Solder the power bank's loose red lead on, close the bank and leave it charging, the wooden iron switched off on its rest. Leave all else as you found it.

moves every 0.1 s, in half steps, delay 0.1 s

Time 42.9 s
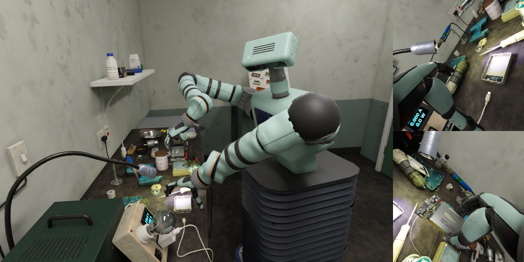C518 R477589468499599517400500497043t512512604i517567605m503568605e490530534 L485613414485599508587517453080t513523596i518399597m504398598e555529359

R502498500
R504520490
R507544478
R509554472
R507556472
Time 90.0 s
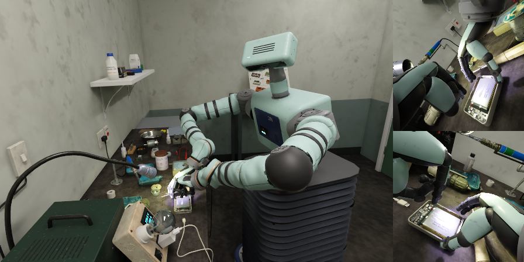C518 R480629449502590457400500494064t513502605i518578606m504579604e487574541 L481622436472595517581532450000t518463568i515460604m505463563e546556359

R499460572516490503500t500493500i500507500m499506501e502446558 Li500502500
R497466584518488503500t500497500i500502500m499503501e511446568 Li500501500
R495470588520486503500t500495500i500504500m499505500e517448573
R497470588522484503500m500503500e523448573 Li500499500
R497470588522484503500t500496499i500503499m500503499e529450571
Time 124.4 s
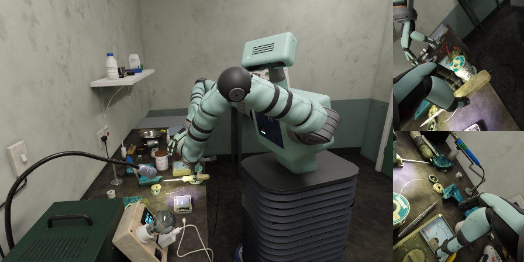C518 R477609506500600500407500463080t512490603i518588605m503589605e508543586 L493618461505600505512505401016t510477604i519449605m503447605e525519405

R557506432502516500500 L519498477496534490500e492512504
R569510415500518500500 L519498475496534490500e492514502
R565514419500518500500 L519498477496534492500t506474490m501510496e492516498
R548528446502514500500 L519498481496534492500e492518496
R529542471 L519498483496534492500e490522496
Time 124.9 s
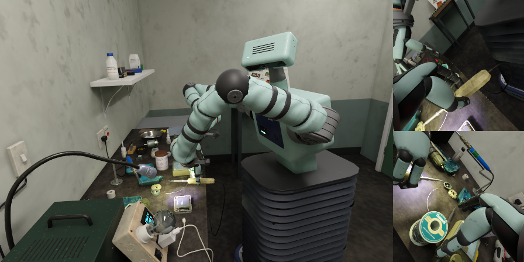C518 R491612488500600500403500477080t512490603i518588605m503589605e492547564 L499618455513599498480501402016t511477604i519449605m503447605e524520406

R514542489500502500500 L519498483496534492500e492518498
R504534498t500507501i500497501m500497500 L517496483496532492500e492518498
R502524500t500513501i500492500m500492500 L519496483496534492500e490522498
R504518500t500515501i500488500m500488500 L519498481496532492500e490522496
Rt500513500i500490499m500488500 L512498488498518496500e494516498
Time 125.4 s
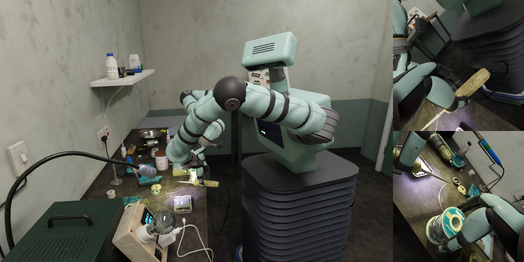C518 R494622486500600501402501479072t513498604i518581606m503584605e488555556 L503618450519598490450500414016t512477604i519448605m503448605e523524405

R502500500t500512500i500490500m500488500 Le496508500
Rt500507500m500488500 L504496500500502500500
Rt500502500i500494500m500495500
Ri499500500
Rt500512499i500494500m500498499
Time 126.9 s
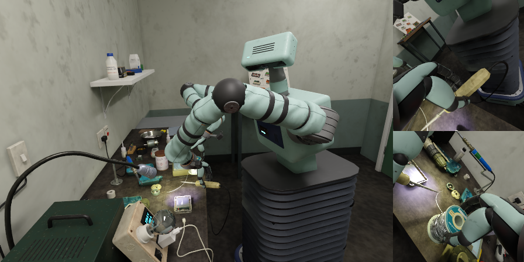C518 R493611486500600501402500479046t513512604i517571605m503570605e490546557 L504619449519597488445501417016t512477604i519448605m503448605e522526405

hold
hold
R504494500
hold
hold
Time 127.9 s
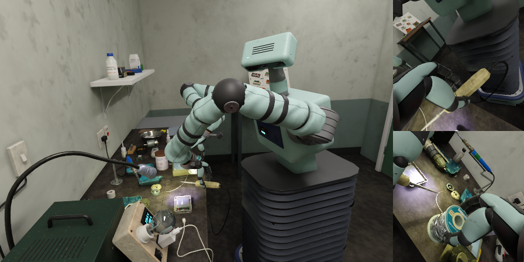C518 R494611486501600501402501479046t513512604i517571605m503570605e490545557 L504619449519597488445501417016t512477604i519448605m503448605e522526405

hold
hold
hold
L500506504
L500516506e490528496
L500518506e490532492
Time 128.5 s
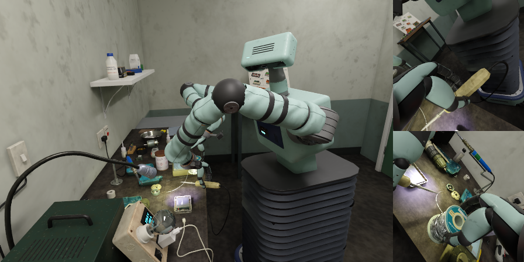C518 R494611485500600501402501479046t513512604i517571605m503570605e490545556 L504619449519597488445501417016t512477604i519448605m503448605e522526405

L500514502e492526494
Rt501527494i500481498m501490498 L502508500
L504504500i498515494
L504502500
L504504500
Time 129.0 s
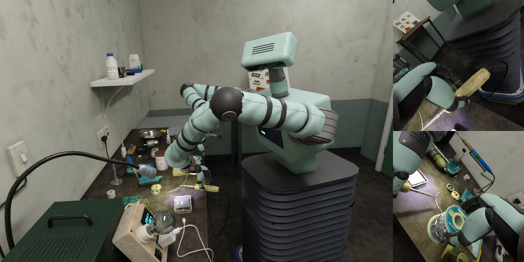C518 R494611485501600501402501479046t512512604i518571605m503570605e490545556 L504623450519597488445501417016t512477604i518448605m503448605e520531404

hold
hold
hold
hold
hold
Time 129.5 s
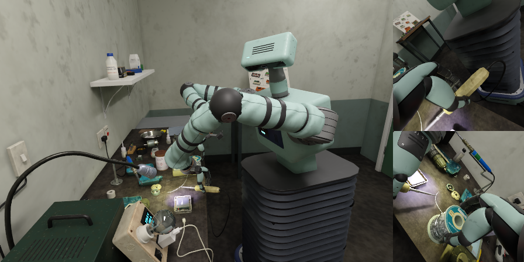C518 R494611485501600501402501479046t512512604i518571605m503570605e490545556 L504624450519597488445501417016t513477604i517448605m503448605e520532404

hold
L502490500
L502484500
L502482500
L504482500
L504486500
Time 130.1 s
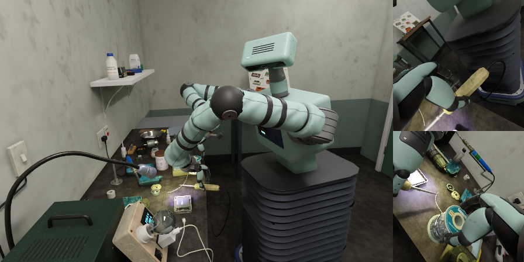C518 R494611485501600501402501479046t512512604i518571605m503570605e490545556 L504622450519597488445501417016t513477604i517448605m503448605e521530403

hold
hold
hold
L506502502
L510506506
L512506508
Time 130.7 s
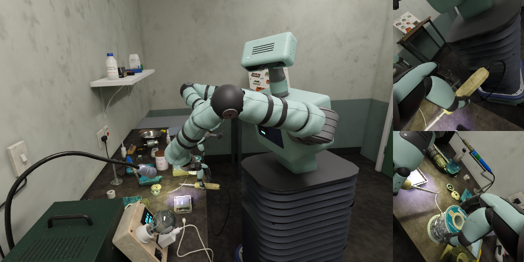C518 R494611485501600501402501479046t512512604i518571605m503570605e490545556 L504621450519597488445501417016t513477604i517448605m503448605e521530403

Rt503527493 L510506508t502473490i500516494m501508497
L508506504
L504506500
L502504500
L504504500
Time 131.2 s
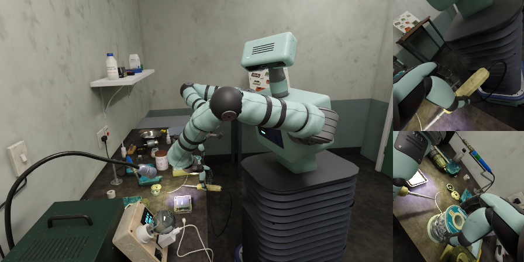C518 R494611485501600501402501479046t512512604i518571605m503570605e490545556 L506624452519597488445500417016t512476604i517448605m504448605e520531404

hold
hold
hold
hold
hold
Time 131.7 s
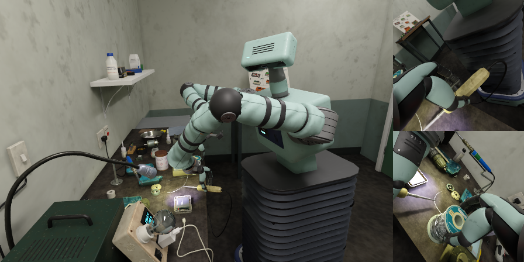C518 R494611485501600501402501479046t513512604i518571605m503570605e490545556 L506625452519597488445501417016t512476604i517448605m504448605e520532404

hold
hold
hold
L502490498
L502482498
L502480500
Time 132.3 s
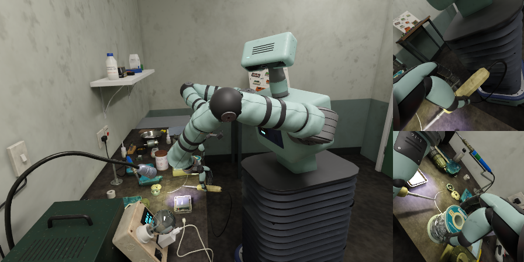C518 R494611485501600501402501479046t513512604i518571605m503570605e490545556 L506624452519597488445500416016t512476604i517448605m504448605e520531404

L504482500
L504488500
hold
L502496500
hold
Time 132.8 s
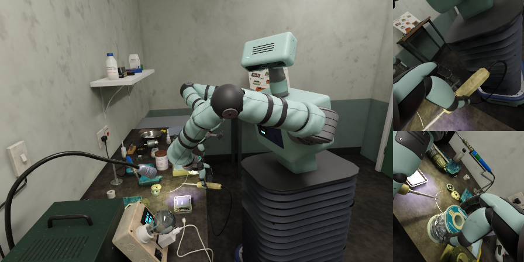C518 R494611485501600501402501479046t513512604i518571605m503570605e490545556 L506622452519597488445500417016t512476604i517448605m504448605e521529404

hold
hold
hold
hold
hold
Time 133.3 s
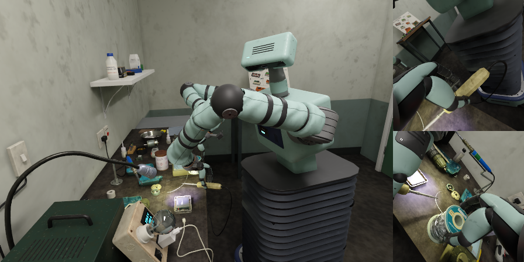C518 R494611485501600501402501479046t513512604i518571605m503570605e490545556 L506622452519597488445501417016t512476604i517448605m504448605e521529404

R502508500 L505482480
R502524500 L509468462498498498500
R504528500 L508462456498488494500
R504526500 L506460458498478488500e518494453
R504526502 L503466466495472482500e512508455
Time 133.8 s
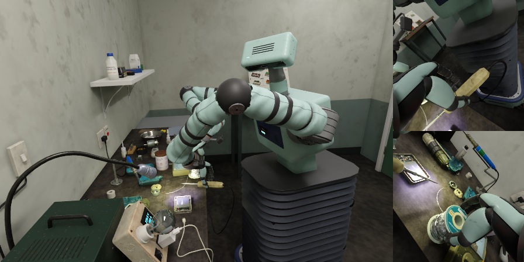C518 R494617486501600501402501479046t513512604i518571605m503570605e489549556 L507616444523597488450501413016t512476604i517448605m504448605e524525399

R502522500 L501474476493470480500e509516462
R502512500 L499476484493470480500
R502510502t502521497i499485499m501492499 L499478484495468480500
R502506500t501507500i499495500m500497500 L499478484495468482500e511508472
R504504500t500499500i500501500m500501500 L501480484495468482500e511514468
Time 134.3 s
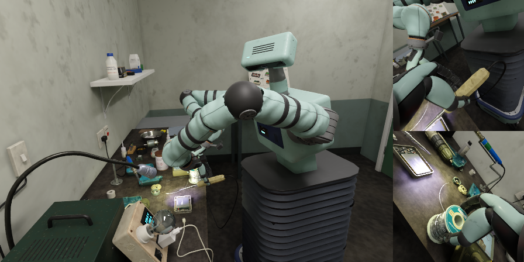C518 R493623486501600501402501479047t513511604i518571605m504570605e488554556 L507609438543590493478503402016t512476604i517448605m504448605e528526389

Rt500499500 L501482484495468480500
Rt500499500i500502500m500502500 L499486486495470482500e507512480
Rt500499500i500502500m500502500 L500508490495478486500e501528480
Rt500494500i500506500m500506500 L500528492498486490500e494534488
Rt500488500i500511500m500511500 L502520496498492496500e494524494
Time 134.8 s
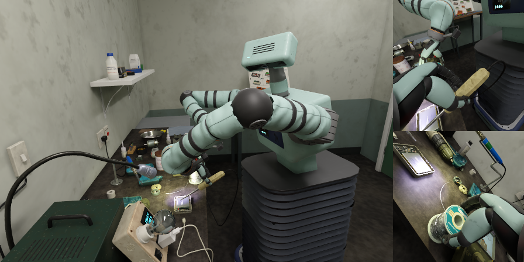C518 R493623486500600501402500479053t513508604i518574605m503573605e488555555 L507608435557582503504500400016t512476604i517448605m504448605e531529381

R502494500t500483499i500511500m500515500 Le496512498
R502476500t500487499i500508500 L502496500
R502458500t500493499m500505499
R500448496498492502500t500499500m500501500
R496448492498482502500
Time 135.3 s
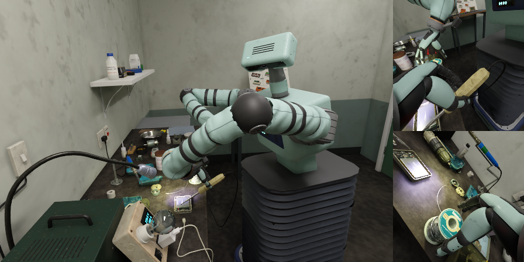C518 R493618486500600500403500478080t513491604i518586605m503588605e489552556 L507610435557582503506500400016t512476604i517448605m504448605e531532380

R490466488498474504500
R483484487496468504500
R483494487494464504500
R485496485494464504500
R483496485494464506500e513506528
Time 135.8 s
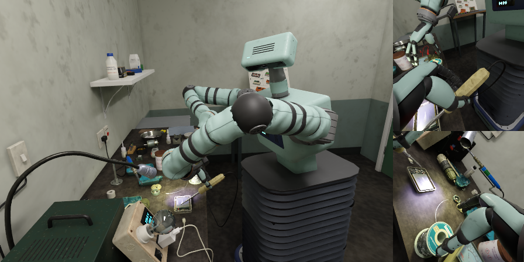C518 R489612482497600497413496452080t513492604i518585606m503588605e492550564 L507610435557582503506500400016t512476604i517448605m504448605e531532380

R483496485494464506500
R485498485494464504500
R483498485494464504500
R483498485494464504500
R483498487494464504500
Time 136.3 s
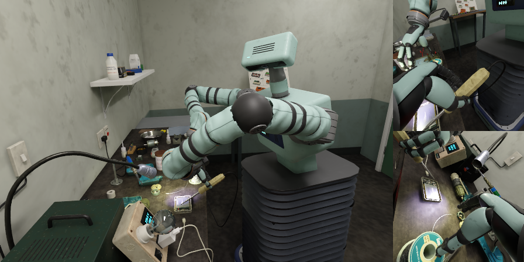C518 R484612477495599491434490425080t513492604i518585606m503588605e495551570 L507610435557582503506500400016t512476604i517448605m504448605e531532380

R483498485494464506500
R483498485496464506500
R483496485496464504500
R485496487494468504500
R492496492496480504500
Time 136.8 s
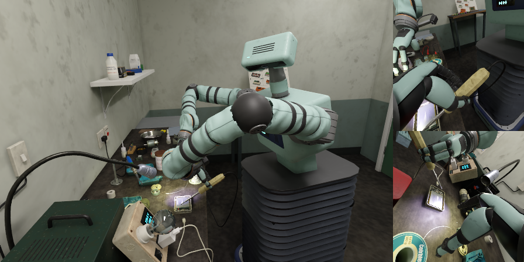C518 R479612473494599485464484408080t513492604i518585606m503588605e495549571 L507610435557582503506500400016t512476604i517448605m504448605e531532380

hold
hold
hold
L498502500
L494508500
L494510498
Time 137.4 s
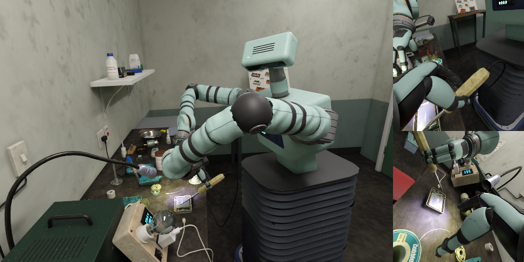C518 R478612472494598483469482406080t513492604i518585606m503588605e495548571 L506611435557582503506500400016t512476604i517448605m504448605e531532380

L494510498
L494510498
L496508500
L500504500
L502502500
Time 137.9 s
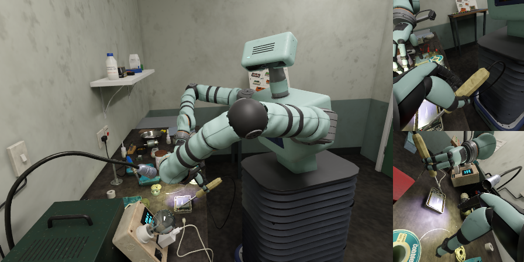C518 R478612472494598484469483406080t513492604i518585606m503588605e495548571 L504614434558582503506500400016t512476604i517448605m504448605e529535381

L502500500
Lt502474490m500509496
hold
hold
hold
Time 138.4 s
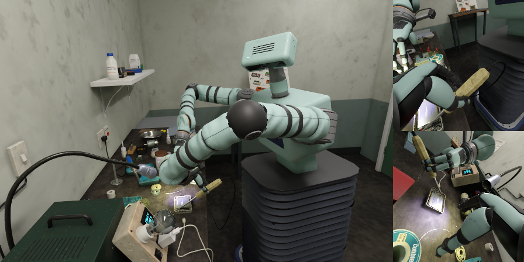C518 R478612472494598484469482407080t513492604i518585606m503588605e495548571 L504615434557582503506500400016t512476604i517448605m503448605e529536381

L502498500
L504500498
L504502498
L502502500
L502502500
L502502500
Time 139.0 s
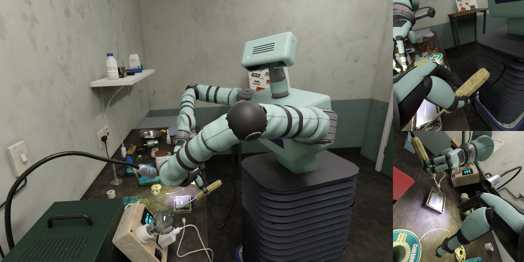C518 R478612472494598484469483406080t513492604i518585606m503588605e495548571 L504616434557582503506500400016t512476604i517448605m503448605e528536381

hold
hold
hold
hold
hold
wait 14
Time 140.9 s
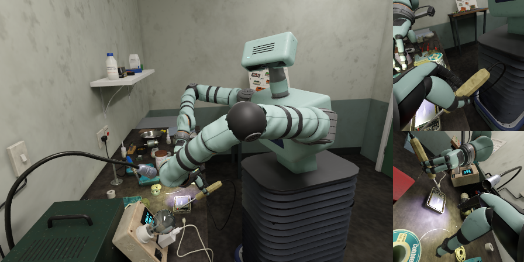C518 R478612472494598484469482406080t513492604i518585606m503588605e495548571 L504617434557582503506500400016t512476604i517448605m503448605e528537381

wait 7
L502492500
L502488500
L504484502
L504480502
L502474500
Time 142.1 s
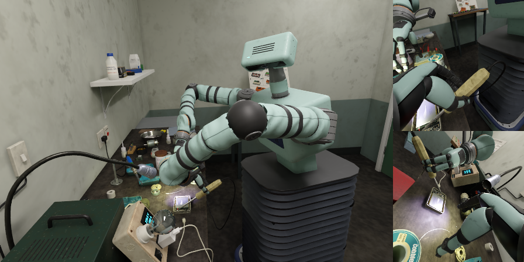C518 R478612472494598484469483406080t513492604i518585606m503588605e495548571 L504615434557582503506500400016t512476604i517448605m503448605e529536381

L502472500
L502482500
hold
hold
R493474522m500499500 L505472520
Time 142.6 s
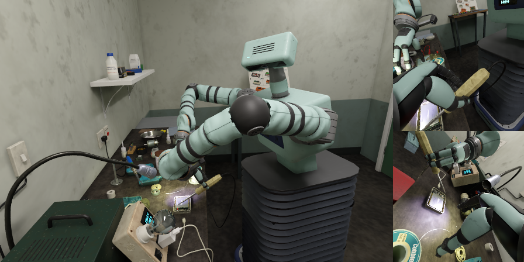C518 R478612472494598484469482407080t513492604i518585606m503588605e495548571 L504611434557582503506500400016t512476604i517448605m503448605e530533381

R486452549500502500500t500504501i500499500m500498500e529452531 L506450540500498502500
R491454566502508498500t500505501i499500500m500499500e540454544 L508450552496490508500
R493464572504516496500t500512502i499496501m500497500e544468546 L508460554495482516500e504478508
R495472574506520496500t500504500i500500499m500496500e546476546 L508472548493476520500e518454509
R495478576506522496500t500505499i500497499m500493500 L508482542493474522500
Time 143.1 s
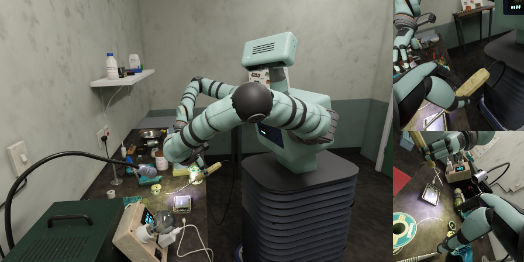C518 R475603485494599485463484409075t513497605i517583606m503586605e504539581 L505602445552585505513498401016t512476604i517448605m503448605e532525382

R497482578506524496500t500500499i500493499m500489500 L508488540491474522500
R497482578506524496500t500504500i500490500m500488500 L507490538491476522500
R497480576508524496500t500504500i500490500m500490500 L507490538491476522500
R497480576508524496500t500507500i500495500 L507490538493476522500
R497480576506524496500t500510500i500497500m500495500 L508490540493476522500
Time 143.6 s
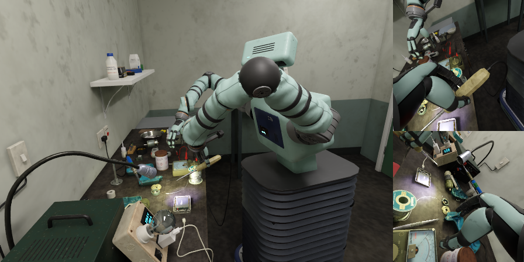C518 R473598507496599491443490418056t513503605i517572606m503572605e520536594 L506599456532595507537494407016t512476604i517448605m503448605e537512388

R495480576506524496500t500511500i500494500m500493500 L508490540491474522500
R495478576508524496500t500510500i500489500m500495500 L508490540491474522500
R497480576508524496500t500510500i500488500m500493500 L509492538493476522500
R497480576506522496500t500510500m500490500 L509492538493476522500
R497480570506522496500t500504500i500494500m500494500 L507492536493478520500
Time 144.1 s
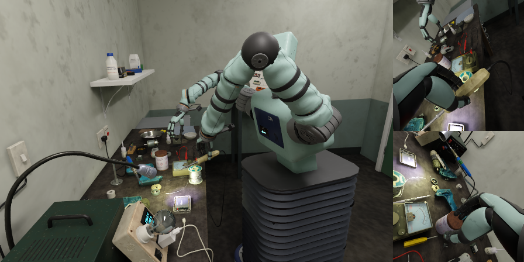C518 R472593529498600497426497433033t513517605i517561606m503564606e536535602 L506598467510599504559497419016t512476604i517448605m503447605e541498406

R500486542504514498500t500504500m500494500 L505494520494486512500
R500494512t500505499i500494499m500498499
Rt501514496i500490497m500495498 L500498498500500502500
Rt500503499i500498499m500498499
Rt500498501i500503501m500499501
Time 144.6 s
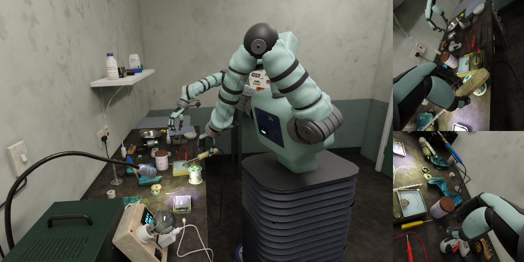C518 R471591539500600499419500441014t513527604i517551605m503555605e542535604 L506597472500600500567500426016t512476604i517448605m503447605e545493419

Rt499494502m500501501
hold
R504496500 L504496498
hold
hold
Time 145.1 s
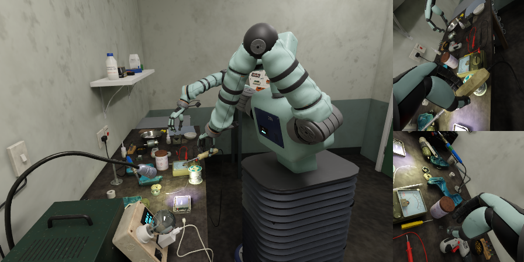C518 R471591539500600500419500441017t513525605i517554606m503555605e542535604 L507597472500600500567500426016t512476604i517448605m503447605e545493419

hold
hold
hold
hold
hold
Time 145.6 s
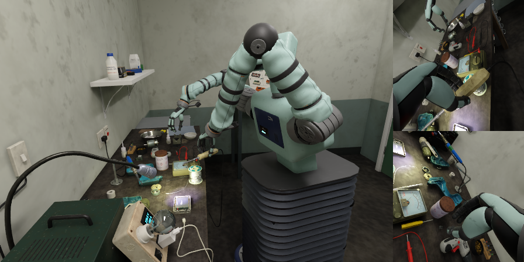C518 R471591539500600500419500441017t513525605i517554606m503555605e542535604 L507597472500600500567500426016t512476604i517448605m503447605e545493419

hold
hold
Le489510482
Le485516469
R502496498 Le483518467
Le483520465
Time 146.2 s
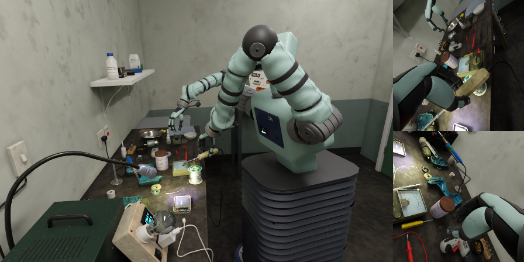C518 R471591539500600500419500441017t513525605i517554606m503555605e542535604 L507597472500600500567500426016t512476604i517448605m503447605e543494416

Le478526459
Le474536449
Le472546441
L502498498e467562433
Le465578427
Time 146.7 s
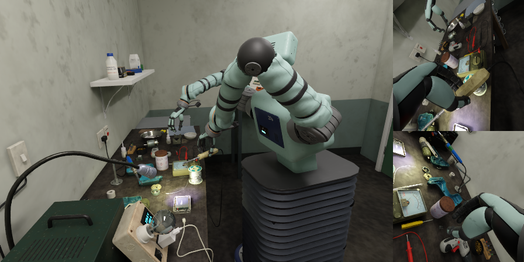C518 R471591539500600500419500441017t513525605i517554606m503555605e542535604 L506597472500600500567500426016t512476604i517448605m503447605e538502403

Le465594427
Le467606433
L504498500e472616441
Le474624455
L502498498e485588475
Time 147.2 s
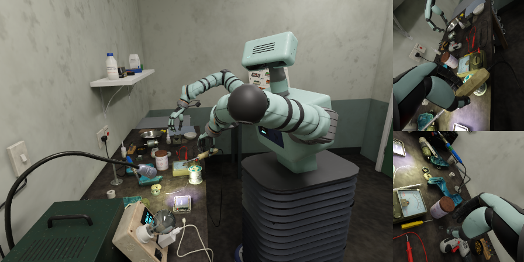C518 R471591539500600500419500441017t513525605i517554606m503555605e542535604 L507597472500600500567500426016t512476604i517448605m503447605e529528385

Le496536490
hold
hold
B500499500
B500494498
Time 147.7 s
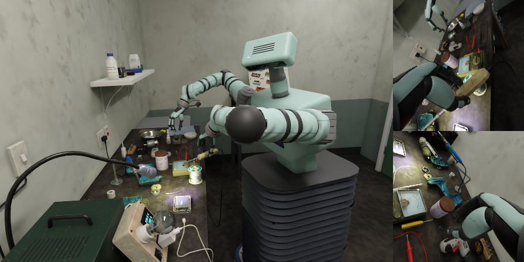C518 R471591539500600500419500441017t513525605i517554606m503555605e542535604 L507597472500600500567500426016t512476604i517448605m503447605e528539381

B499487496
B498478493
B498470491
B497463489
B496457487
